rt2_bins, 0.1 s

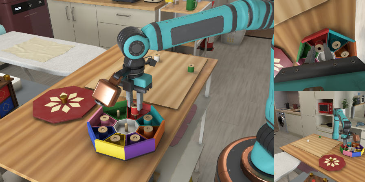R 592 413 67, 0 0 -100, -98 18 0, 27. Base. Camera 288 1107 579, 34 -79 -52, -93 -38 -2

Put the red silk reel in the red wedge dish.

0 127 128 123 128 128 128 255 128 128 128
